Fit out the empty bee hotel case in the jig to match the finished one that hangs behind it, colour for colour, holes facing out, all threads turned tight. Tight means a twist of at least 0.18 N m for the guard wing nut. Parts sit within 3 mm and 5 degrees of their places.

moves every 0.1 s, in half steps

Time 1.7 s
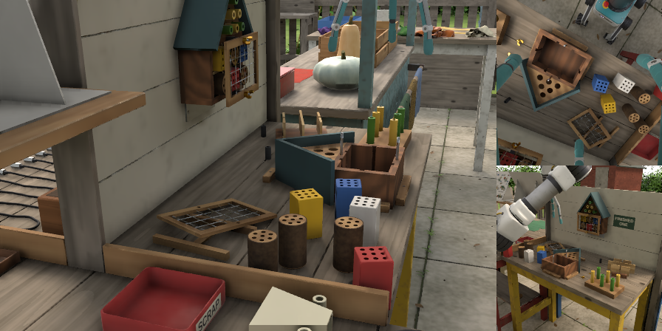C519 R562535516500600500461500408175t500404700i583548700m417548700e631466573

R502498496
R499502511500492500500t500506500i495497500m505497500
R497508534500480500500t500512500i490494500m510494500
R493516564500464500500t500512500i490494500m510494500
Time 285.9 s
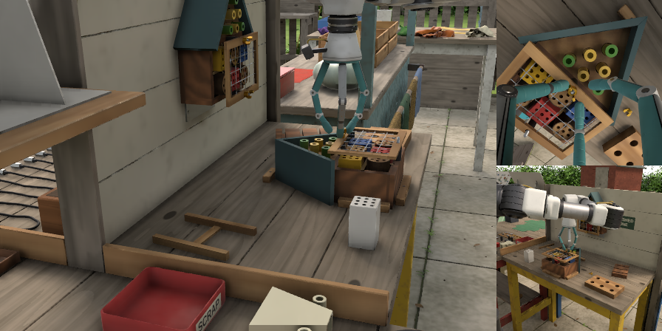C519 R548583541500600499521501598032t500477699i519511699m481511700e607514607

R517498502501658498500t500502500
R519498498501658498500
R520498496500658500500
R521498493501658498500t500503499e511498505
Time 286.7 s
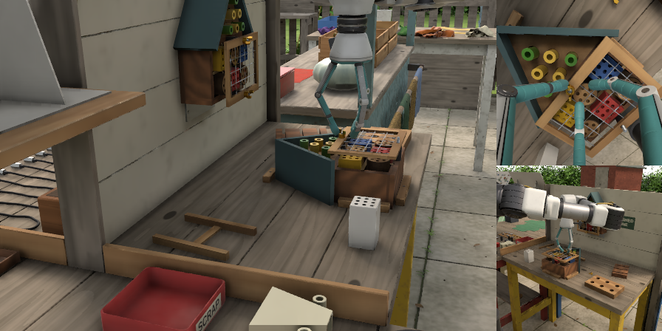C519 R552583539500600499594500467033t500476700i519511699m481511700e609514608

R508498475501658498500
R502498472501656498500t500505499
R496498471501656498500
R494498472501658498500
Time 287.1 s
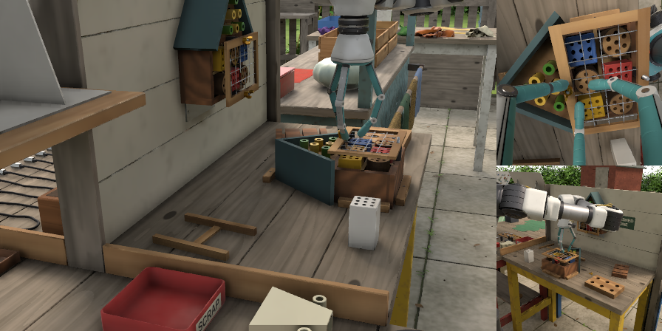C519 R552583536500600500538499408033t500476700i519511699m481511700e607517606

R488498474500658500500t500505499e482510487
R482498478500654500500t500506499
R484498483500620500500
R490498488500574500500
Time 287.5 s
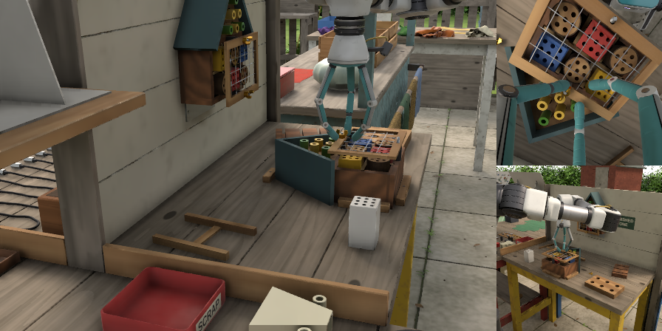C519 R550583533500600500469500405032t500478700i519511699m481511700e603518603

hold
hold
hold
hold
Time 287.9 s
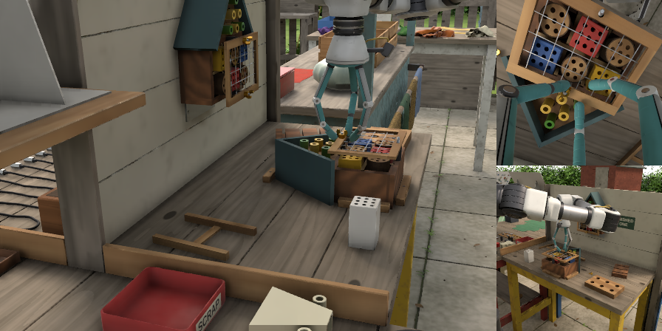C519 R549583533500600500455500411031t500478699i519511699m481511700e603519603

R510494507500452500500
R514492520499406502500
R506492528499366502500t500503499
R493492528499352502500
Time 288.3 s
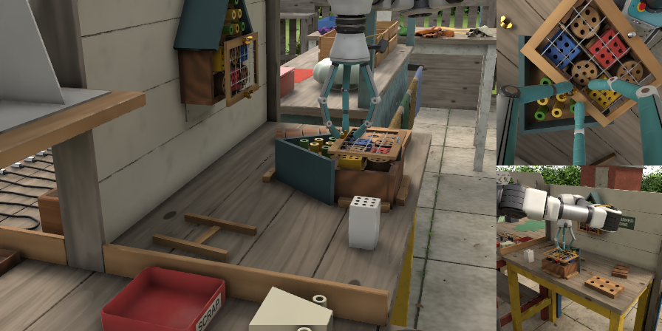C519 R550582536500600499500499400029t500482698i519511699m481511700e605517605

R487496518500348500500t500498501
R489496508500346500500t500497501
R497498501500346500500t500497501
R501498498499344502500t500498500e505488504
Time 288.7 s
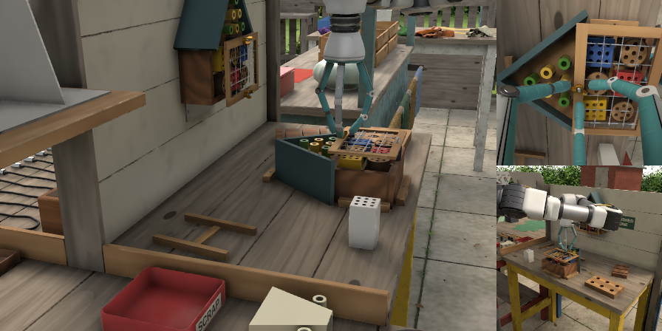C519 R548582538500600499574499432031t500479700i519511699m481511700e606517605

R502498496499344502500
R501496498501346503500
R503496499501346503500
R503498499502346501500
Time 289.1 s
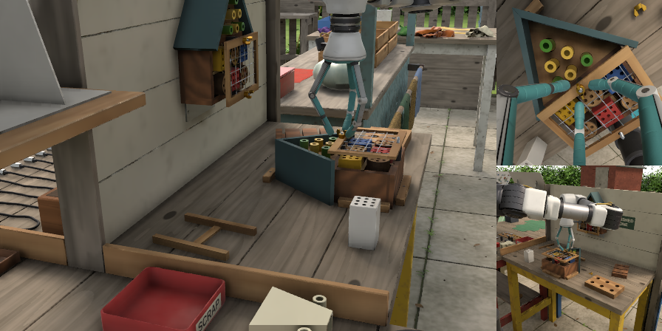C519 R548582538500600499600500509032t500478699i519511699m481511700e606515606

R504498497500344500500
R502498496500344500500
R502498496500346500500
R503498499499346502500
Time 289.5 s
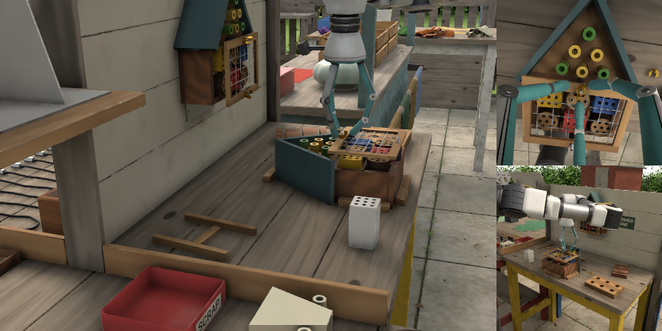C519 R548582538500600500561500580032t500478699i519511699m481511700e605515606

R503498499499346502500
R503496499499346502500e506488505
R502496496500346500500
R502496496500346500500
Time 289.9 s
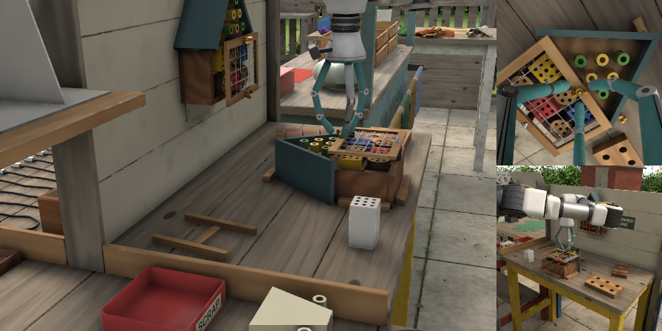C519 R548582538500600499493501600032t500478699i519511699m481511700e606514606

R502498496500344500500
R503498499499344502500
R502500505499344502500
R499502511499352502500
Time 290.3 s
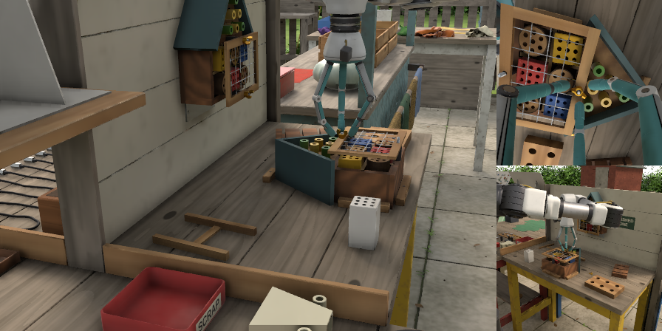C519 R548582538500600499415500553032t500478699i519511699m481511700e606513606

R499502511500392500500
R501500507500438500500
hold
R503498499
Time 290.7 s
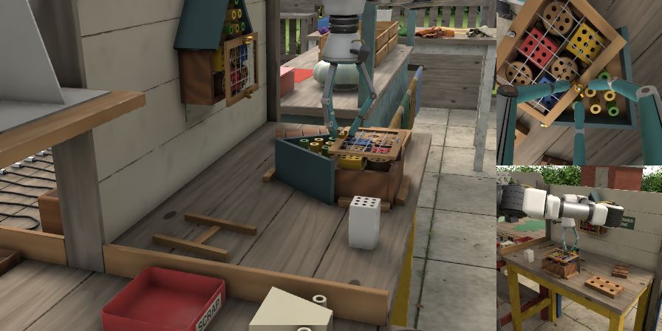C519 R548583540500600499402500519032t500478699i519511699m481511700e607513607

hold
hold
R503498499502500501500t500503500i498499500m502498500
R504498500t500505500i496498500m504497500
Rm504497500
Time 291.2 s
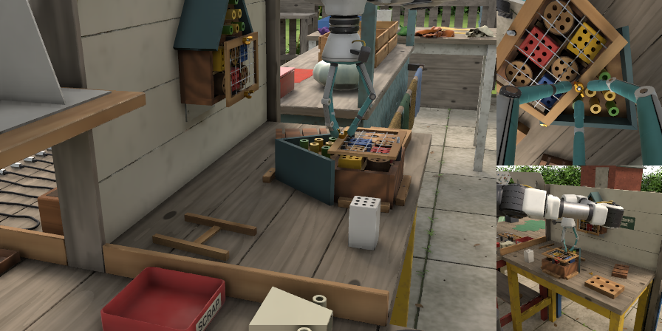C519 R548583540500600500402500518025t500482699i517509699m484509700e607513607

R504498500502508501500t500505500i497498500m505498500
R504498500502548501500t500504500i497498500m504498500
R507498499500596500500i497498500
R511498496500636500500t500503499i496498499m504497498e510494507
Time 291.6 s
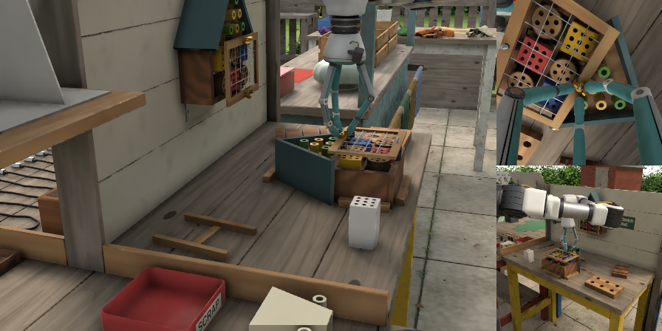C519 R548583540500600500411500545016t500486699i513507699m489507699e607513607

R512498495500656500500t500511496i487493495m514492494
R511498492500664500500t500518493i479488491m522488490
R509498491500666500500i478488490m518490492
R507498490500666500500t500506499i488493496m504497499
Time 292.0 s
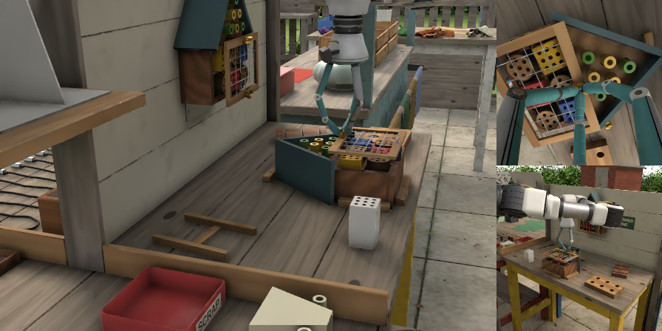C519 R550583539500600500477500597003t500492697i511506698m499502695e607513607

R505498489502666501500t500503499i492496497m501498500
R503498488502666501500t500502500i493497498m499499501
R502500487502662501500t500500501i494499498m497501501
R501500489499642502500t500498501i495500499m495502502
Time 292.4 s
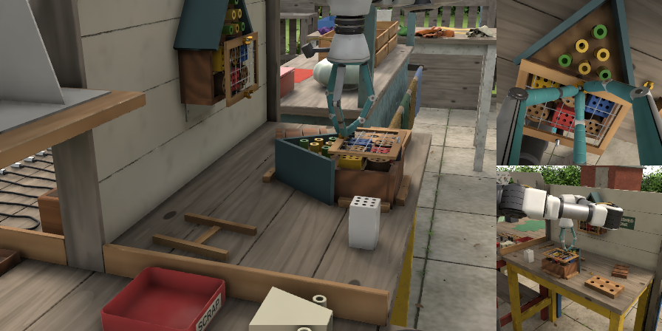C519 R550583538500600500560500580006t500492698i514506699m497503697e606515606

R500498491499618502500
R499498493499600502500i495500499m497501501
R496498494500590500500t500497501i495501499m498501501e498500499
R495498496500586500500t500496501m498501501
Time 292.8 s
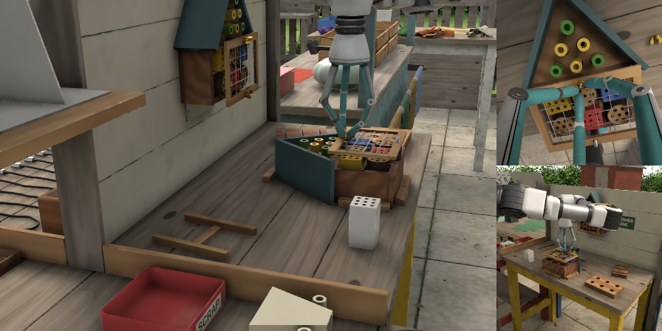C519 R550583536500600500593500537011t500492698i519505700m493504698e606516606

R495498497500584500500i493502499m497501501
R496498500500576500500i493503499
R496498503500564500500m498501500
R499498502500542500500i489504499m501500500
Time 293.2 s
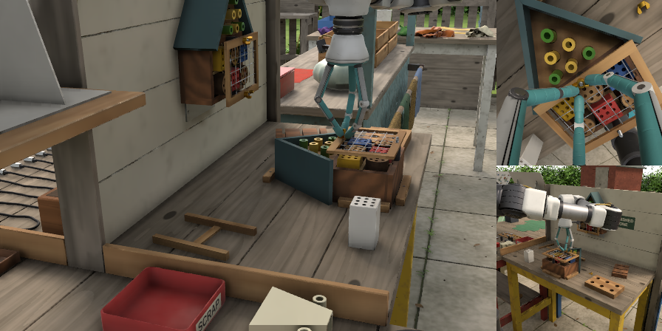C519 R549583536500600500600500499015t500493697i523502700m490505699e605516605

Rt500499500i484502497m505498498
Rt500501500i480500496m508496497
Ri481501496m505497498
Rt500499500m502498499
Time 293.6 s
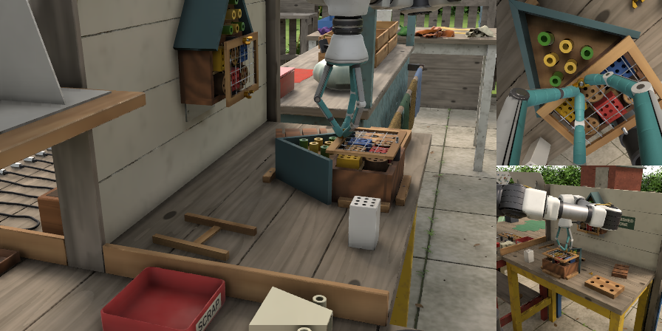C519 R549583536500600500600500493011t500494697i523501700m495503697e605516605

Ri484502497m500499500
Rt500498501i485503498m499500501
Rt500497501i486504498m498501501
Rt500496502i487504499m497501501
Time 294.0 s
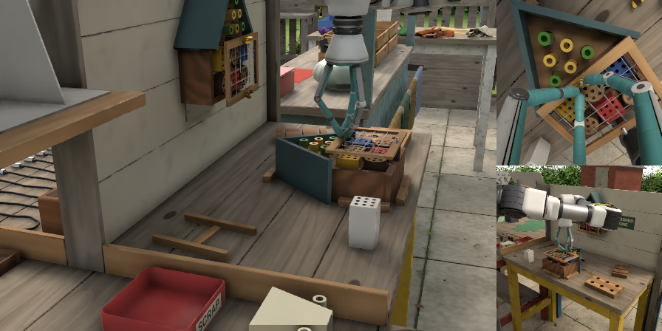C519 R549583536500600500600500493012t500493698i523502700m494504698e605516605

Rm497501501
Rt500495502i487505499
Rt500495501m498501500
R502500501502502501500
R501500503502516501500m499501500
R500500504502534501500t500494501
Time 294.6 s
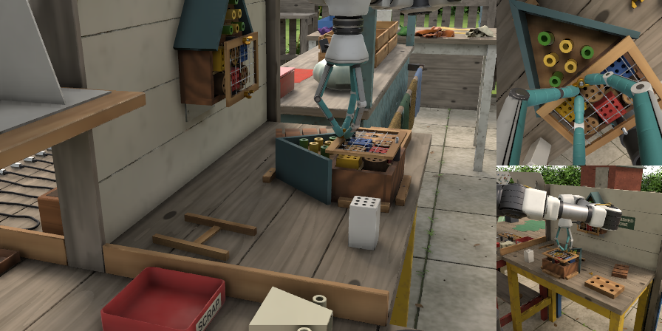C519 R549583536500600500600500491015t500493698i524502700m490505699e605516605

R501500507500540500500i488505499
hold
Rt500496501i486504498m501499499
Rt500499500i483502496m505497498
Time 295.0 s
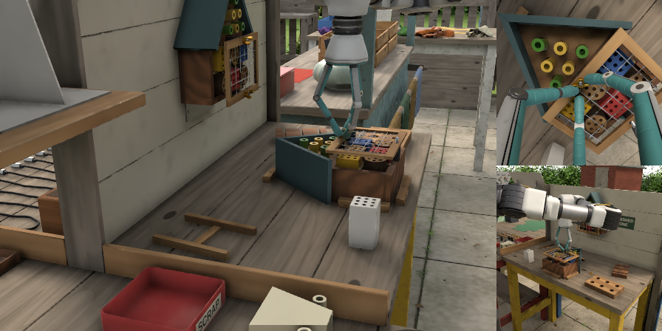C519 R549583536500600500597500476015t500492697i523501700m491505699e605517605

Rt500501500i481502496m506497498
Rt500501500i480501496m506497498
R504498506t500502500m505497499
Rt500501500i483502497m502498500
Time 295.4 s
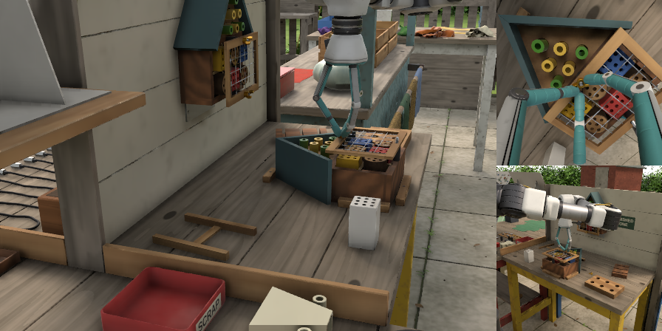C519 R548583536499600500597500475010t500493698i523501700m496503697e605516605

Rt500499501i484503498m500500501
Rt500498501i485504498m498500501
Ri486504498
Rt500495501m496502500
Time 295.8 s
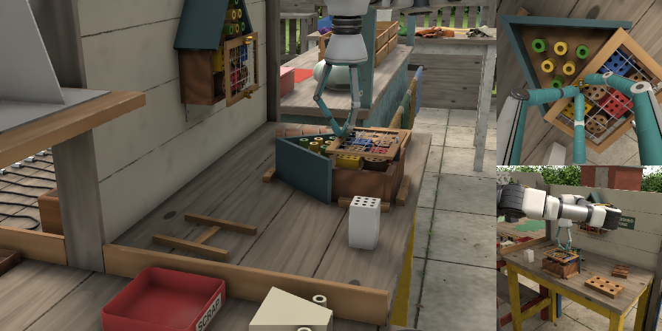C519 R548583536499600500597500475012t500493698i523501700m494504698e605516605

hold
Ri487504498
R503498499500500500500
hold
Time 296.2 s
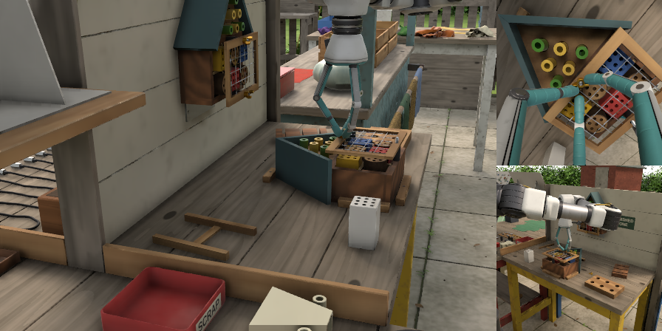C519 R548583536500600500597500475015t500493698i523501700m491505698e605516605

hold
hold
R503498499
hold
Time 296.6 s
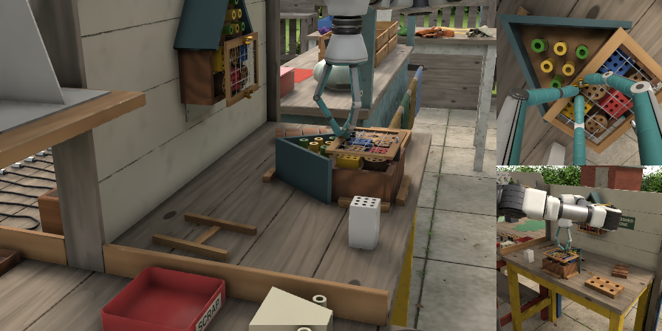C519 R549583536500600500597500475015t500493698i523501700m491505698e605517605

hold
hold
Ri489500498
Rt500493502i491501499m497501501
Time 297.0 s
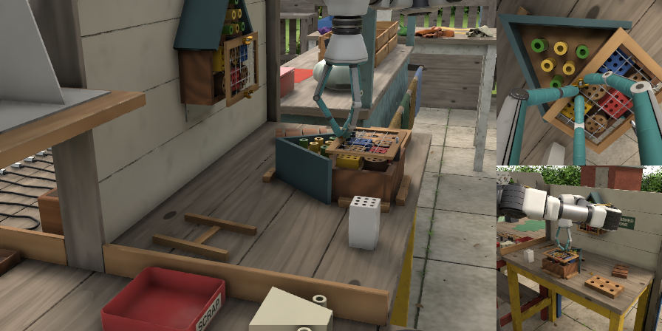C519 R549583536500600500597500476015t500492698i523500700m491505698e605517605

Rt500489501i495504499m493504501
R501498498t500486501i498506499m491505501
Rt500487501i498507499m493504500
Rt500487502i497508499m496502500
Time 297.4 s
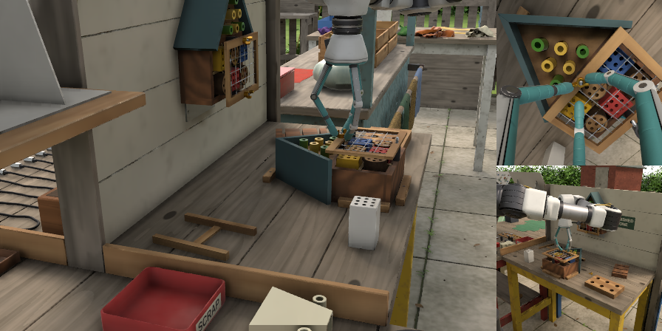C519 R548583536500600500597500475032t500480699i525502699m482510699e605517605

Rt500489502i496509500
Rt500498500i495509500
R504494495t500502500i495510500
R507476499500498500500t500503500i494511500
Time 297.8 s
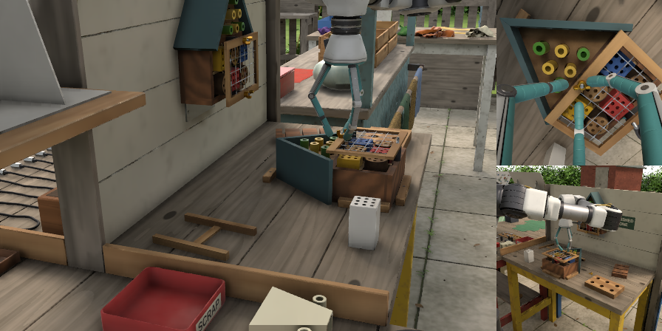C519 R548583537500600500597500475034t500475699i523506699m481511699e605517605

R508456506501492498500t500502500i494512500
R513450524501462498500i492512500
R516460546501426498500i499499500
R517476564500392500500i502494500
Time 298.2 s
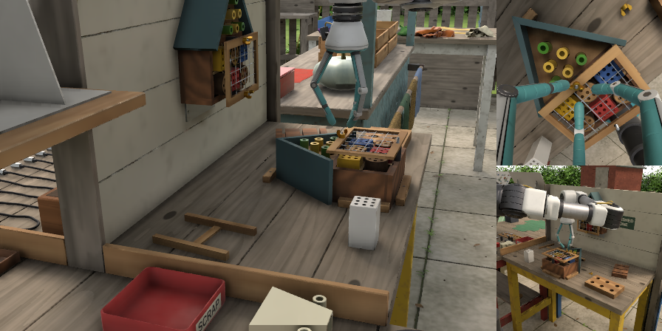C519 R550576541500600500600500497033t500477699i517516699m481511699e607514606

R522484573500374500500i503493500
R522490578500366500500
R524494579500362500500
R522496578501360498500
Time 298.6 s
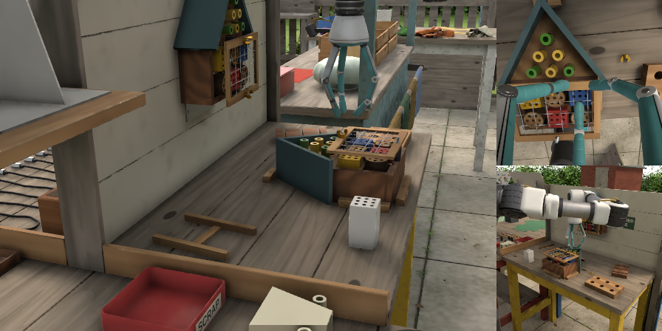C519 R553575553500600500578500563032t500477699i519511699m481511699e617509612

R524498579501360498500
R524496579501360498500
R524496579498360499500
R524496579498360499500
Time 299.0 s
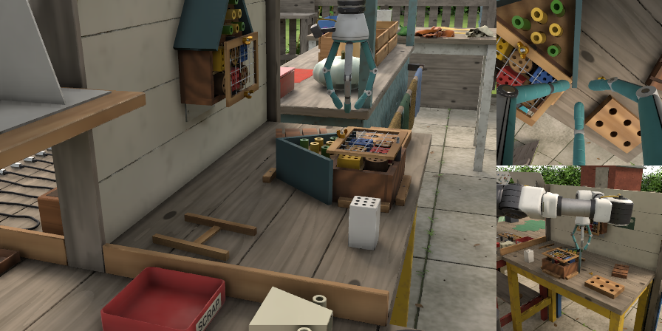C519 R556575566501600500513499599032t500477699i519511699m481511699e627504616

R522498578498360499500
R522508578500358500500
R523522576500360500500
R522556573500368500500
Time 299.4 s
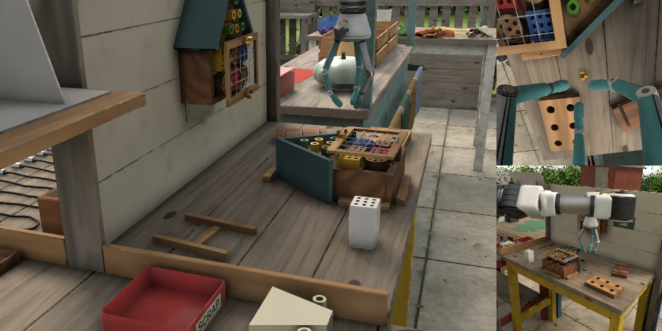C519 R560577578500600500442500582032t500477699i519511699m481511699e637499618

R521592566500382500500
R516618550500412500500
R511624532500442500500
R507608517502468501500
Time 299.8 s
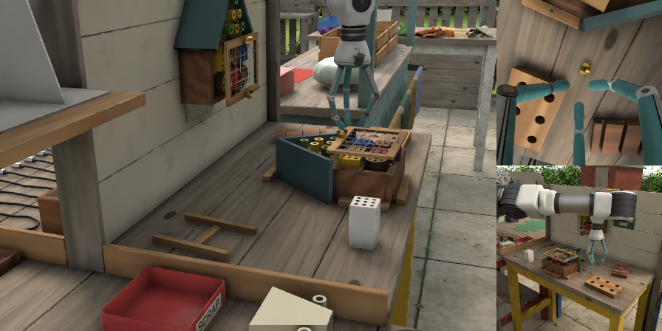C519 R561592586501600500413500549032t500477699i519511699m481511699e641497619

R506584505
R504552500
hold
R501506498500500500500
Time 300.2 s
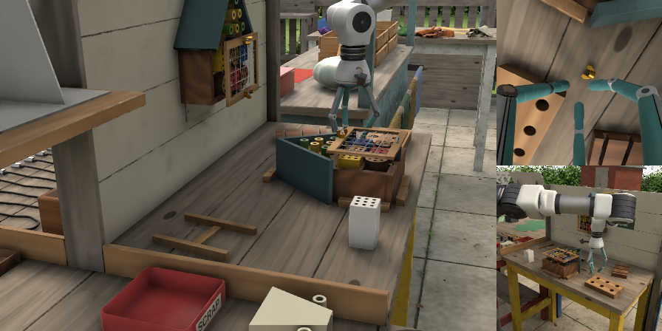C519 R562604587500600501410500543032t500477699i519511699m481511699e639500618

R501500498
hold
hold
R500506491499502502500
R499514484
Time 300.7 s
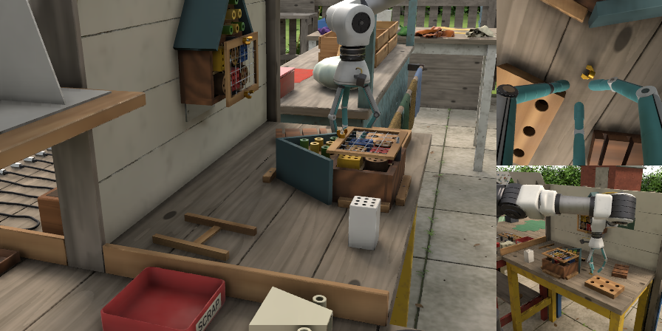C519 R562604587500600501410500543032t500477699i519511699m481511699e639500618

R499522484
R501522489
R500518496
hold
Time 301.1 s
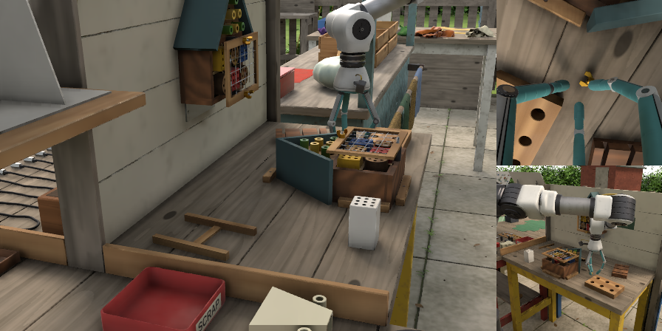C519 R561607585500600500410500543032t500477699i519511699m481511699e638502618

R496504500
R492502503i502501501
R487502505i503501502
R487502505i503503502
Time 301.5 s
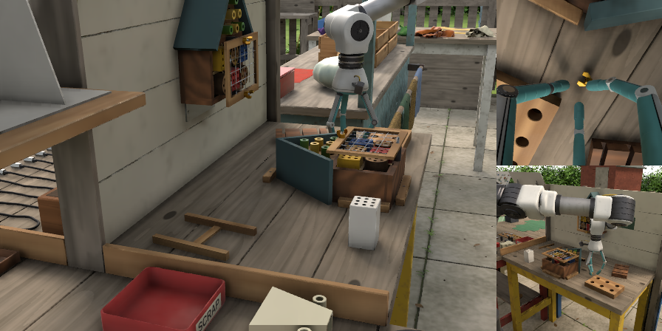C519 R561608586500600500410500543030t500477699i517508698m481511699e637502618

R487504505i504505503
hold
R496502503500500500500i503502501
R497492501
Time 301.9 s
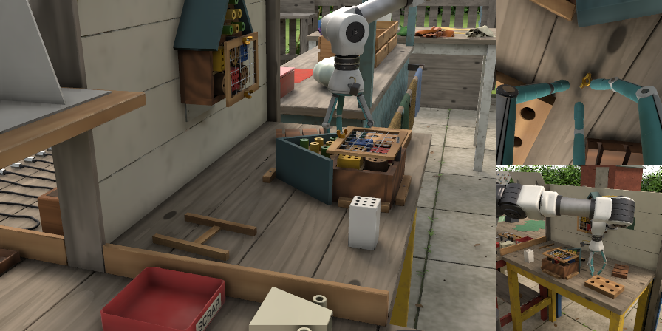C519 R558609587500600500410500543034t500477699i521513701m481511699e636503618

R498484499i500499500
R499478497i498498499
R495480488
R492484480
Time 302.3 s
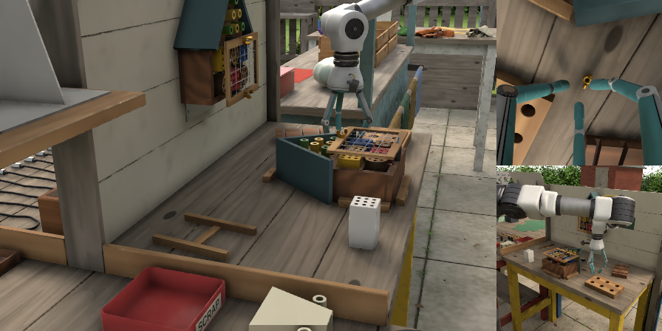C519 R558607587500600500410500544033t500477699i520512700m481511699e636503618

R488488474
R486492475
hold
R496494489
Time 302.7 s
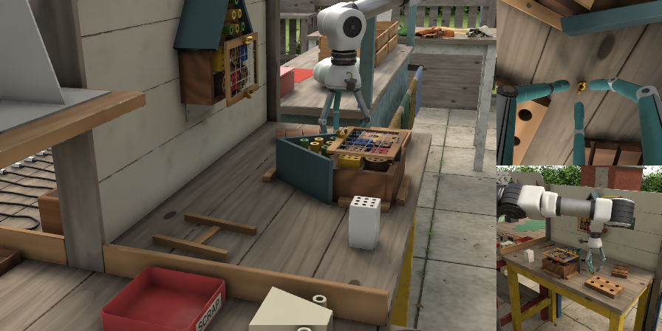C519 R556606584500600500410500544033t500477699i520512700m481511699e633505617

hold
R502496496
hold
hold
R501510498500498500500
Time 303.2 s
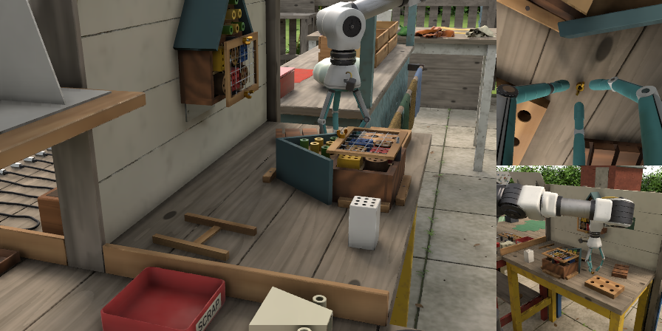C519 R555606583500600500410500544033t500477699i520512700m481511699e633505617

R499524497500494500500
R501532498
R501532498
R501522498
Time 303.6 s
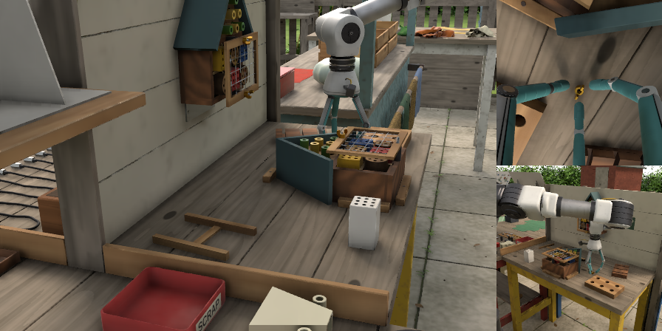C519 R555610583500600500409500541033t500477699i520512700m481511699e632507617

hold
hold
hold
Rt500502500i498499500m502499500
Rt500505500i496498500m504498500
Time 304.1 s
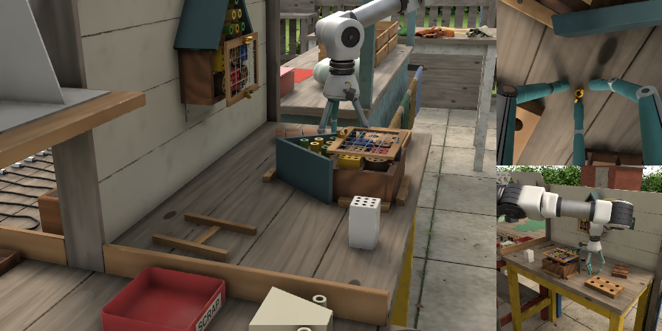C519 R555611583500600500409500541032t500478699i519511699m481510699e632507617

hold
Rt500505500i496498500m504498500
Rt500505500i496498500m504498500
Ri496498500
